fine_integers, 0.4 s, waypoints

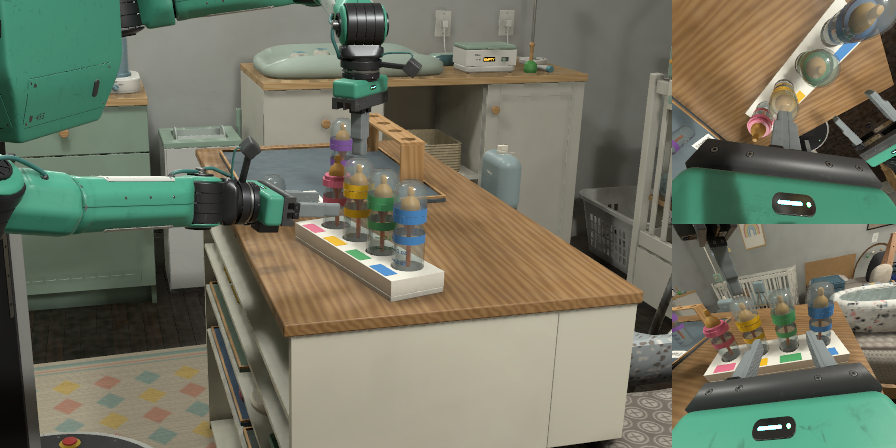R 605 9 974, 67 73 -14, 74 -67 0, 64. L 621 147 1039, 0 0 -100, -19 -98 0, 0. Base. Camera 1116 -1316 1385, -33 90 -30, 94 35 1
60456,891,97364,-18668,-8275,-16222,6402,62093,14739,103936,-31243,3021,-7,0,0,0,0

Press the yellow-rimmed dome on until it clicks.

60443,890,97368,-18670,-8278,-16222,6402,62022,14793,103504,-31240,3013,-24,8,0,-1,-3
